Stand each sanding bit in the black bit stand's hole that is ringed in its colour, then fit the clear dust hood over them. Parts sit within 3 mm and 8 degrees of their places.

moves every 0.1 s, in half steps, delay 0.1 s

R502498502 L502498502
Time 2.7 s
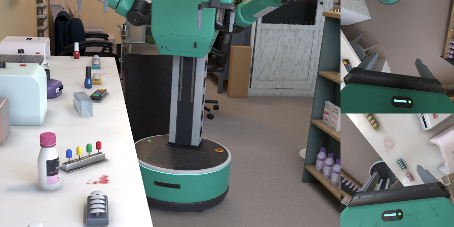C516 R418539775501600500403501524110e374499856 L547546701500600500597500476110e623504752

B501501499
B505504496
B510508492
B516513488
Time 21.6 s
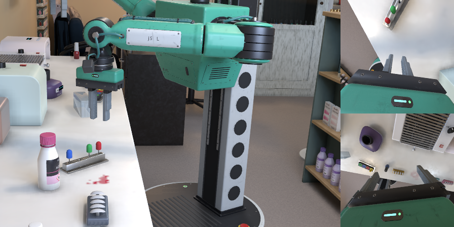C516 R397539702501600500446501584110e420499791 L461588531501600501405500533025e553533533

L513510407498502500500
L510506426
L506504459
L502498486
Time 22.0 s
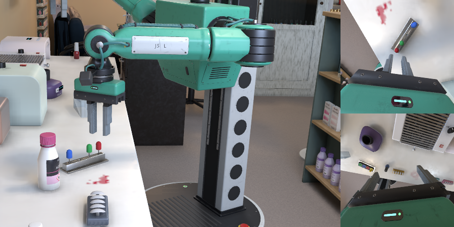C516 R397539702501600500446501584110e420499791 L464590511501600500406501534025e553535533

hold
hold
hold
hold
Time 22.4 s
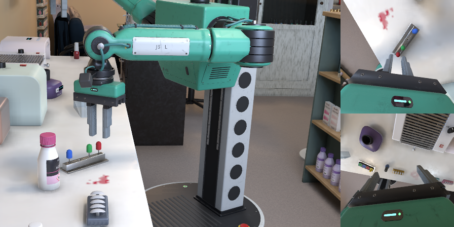C516 R397539702501600500446501584110e420499791 L464590509501600500406501534025e553535533

L501498504
L499498504
hold
L500498502
hold
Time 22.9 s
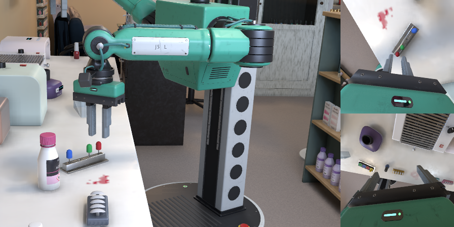C516 R397539702501600500446501584110e420499791 L463591509501600500406501534025e553535533

hold
L502508502
L502520500
L502530500
L500532500
L500528502
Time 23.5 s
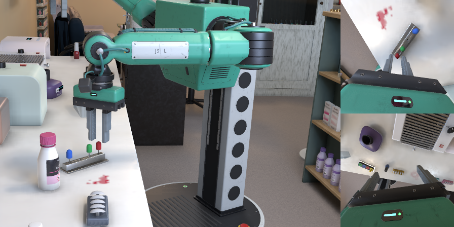C516 R397539702501600500446501584110e420499791 L463594509501600500406501534025e553536533

L500518502
L502508502
hold
hold
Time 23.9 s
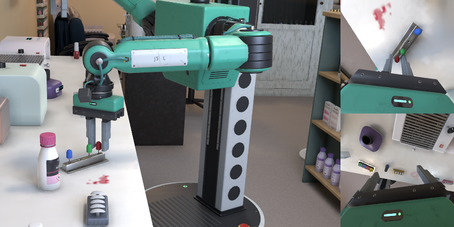C516 R397539702501600500446501584110e420499791 L463599509501600500406501534025e552538533

L502498502500500502483
hold
hold
hold
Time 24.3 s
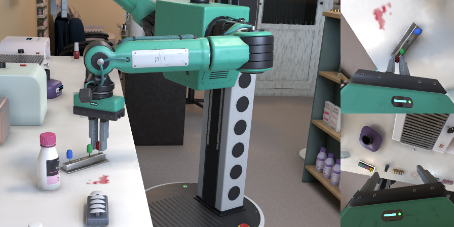C516 R397539702501600500446501584110e420499791 L463599509500600500406500534012e553538533

L500498502500500500495
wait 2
L502480500
L503460504e494482501
L499436518e496472503
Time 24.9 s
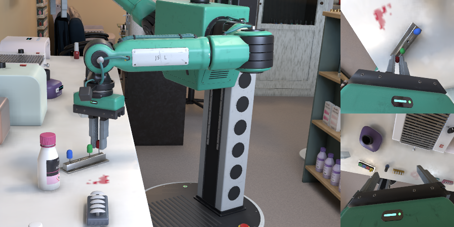C516 R397539702501600500446501584110e420499791 L463597509500600500406500534012e553538533

L495424539e494470503
L492420560500498498500e497472505
L492426574e493470505
L488434588500498500500
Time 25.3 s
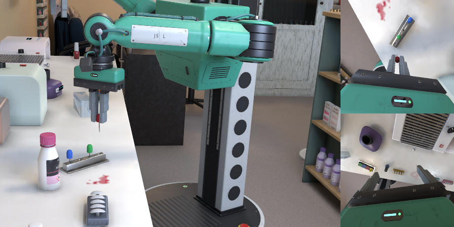C516 R397539702501600500446501584110e420499791 L462582518500600500406500533012e553532533

L488444599500496500500
L487454607
L485462611500496500500
L485468613500494500500e467474509
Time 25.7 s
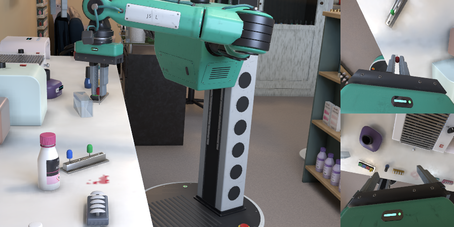C516 R397539702501600500446501584110e420499791 L459571539500600499405500532012e551527534

L486474615502494500500
L486480617502494500500
L486484615500494500500
L486488615500494500500e446476516
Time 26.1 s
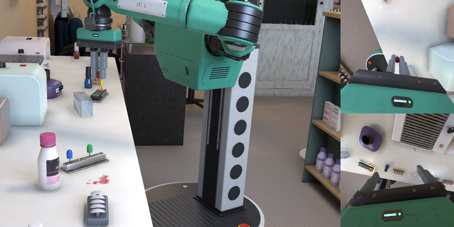C516 R397539702501600500446501584110e420499791 L455566562500600499404500527012e544522536

L486492615500494500500e442472520
L488496617500492500500
L488500615500492500500
L486504615502494500500
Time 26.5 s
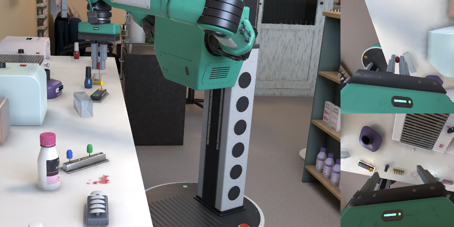C516 R397539702501600500446501584110e420499791 L451565586500600498402500522012e533517540

L486508615500494500500e426480535
L488512615500494500500e423480541
L490514615500494502500e423484545
L487520613500494502500e420490550
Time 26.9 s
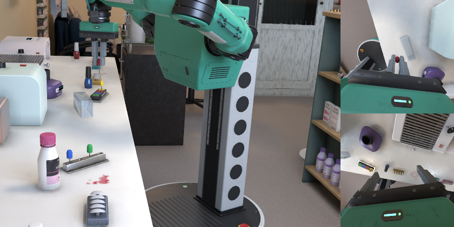C516 R397539702501600500446501584110e420499791 L448567610500600498402501518012e517513547

L487524611500494500500e419492554
L489532611500494500500e417498560
L489536609e422504561
L491542606500496502500e424508565
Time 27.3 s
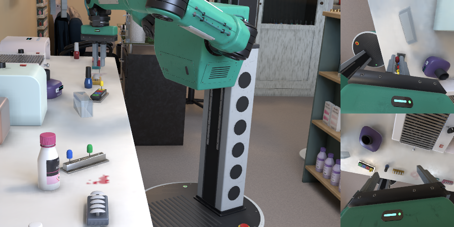C516 R397539702501600500446501584110e420499791 L445573633500600497401500514012e500511558

L490544600502496502500e429512567
L490550588500496502500
L492552576500496500500
L496550557
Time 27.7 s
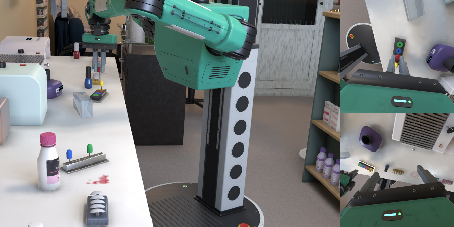C516 R397539702501600500446501584110e420499791 L442583654500600497401500511012e485513572

L499542536
L501524518
hold
hold
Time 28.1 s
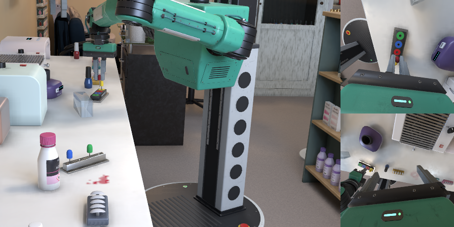C516 R397539702501600500446501584110e420499791 L441590661500600498400500510012e478517579

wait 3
L504498497
hold
L504498497
hold
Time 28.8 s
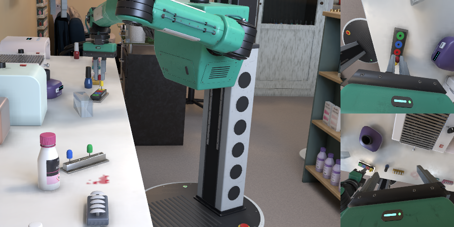C516 R397539702501600500446501584110e420499791 L441590660500600498401500510012e478517579

hold
L503508494
L503516492
L501520494
L500518502
